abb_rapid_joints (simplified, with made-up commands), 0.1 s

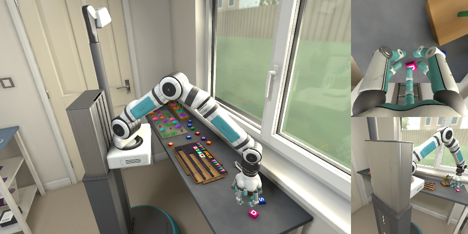R joints 29 45 88 1 47 9, 584 -292 54, 0 1 -100, 78 -63 -1, 39, tips 0 -27 147, 26 -9 147, 17 22 146, -16 22 146, -26 -9 146. Torso joints 647. Base. Camera 243 -909 776, 7 90 -42, 99 -10 -6
MoveAbsJ [29.4,45.4,87.7,0.6,47.3,9.3], v10, fine, tool0;
g_MoveTo 38.7;
Set_thumb [0.0,-26.9,146.7];
Set_index [25.9,-8.6,147.0];
Set_middle [16.6,22.3,146.3];
Set_ring [-16.4,21.8,146.3];
Set_little [-26.2,-8.7,146.4];
Set_torso [647.1];
Set_base [0.0,0.0,0.0];

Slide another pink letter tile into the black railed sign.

MoveAbsJ [31.4,50.5,79.2,0.2,50.2,6.6], v400, fine, tool0;
g_MoveTo 38.5;
Set_thumb [0.0,-27.0,146.7];
Set_index [26.0,-8.6,147.0];
Set_middle [16.6,22.2,146.2];
Set_ring [-16.5,21.3,146.2];
Set_little [-26.0,-8.3,146.4];
Set_base [0.0,0.2,0.0];
